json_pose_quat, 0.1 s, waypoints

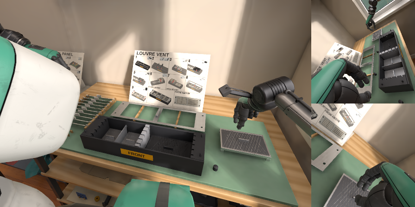R 523 -443 128, 5 0 -100, 99 -16 5, 14, tips 15 32 125, 24 61 126, 7 61 125, -10 40 66, -22 39 60. L 513 202 267, 5 -20 -98, -26 94 -20, 14, tips 15 -32 124, 24 -61 126, 7 -61 125, -10 -40 66, -21 -39 59. Base. Camera 24 -216 499, 84 12 -52, 14 -99 -1
{"right": {"position": [0.523, -0.443, 0.128], "rotation": [0.017, 0.760, 0.649, 0.019], "gripper": 0.014, "thumb": [0.015, 0.032, 0.125], "index": [0.024, 0.061, 0.126], "middle": [0.007, 0.061, 0.125], "ring": [-0.010, 0.040, 0.066], "little": [-0.022, 0.039, 0.060]}, "left": {"position": [0.513, 0.202, 0.267], "rotation": [0.012, -0.133, 0.986, -0.102], "gripper": 0.014, "thumb": [0.015, -0.032, 0.124], "index": [0.024, -0.061, 0.126], "middle": [0.007, -0.061, 0.125], "ring": [-0.010, -0.040, 0.066], "little": [-0.021, -0.039, 0.059]}, "base": [0.000, 0.000, 0.000]}

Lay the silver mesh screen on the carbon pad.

{"right": {"position": [0.534, -0.484, 0.089], "rotation": [0.022, 0.768, 0.640, 0.027], "little": [-0.021, 0.040, 0.059]}, "left": {"position": [0.513, 0.202, 0.266], "rotation": [0.012, -0.132, 0.986, -0.100], "gripper": 0.013, "index": [0.023, -0.061, 0.126], "ring": [-0.010, -0.041, 0.065]}, "base": [0.000, 0.000, -0.001]}
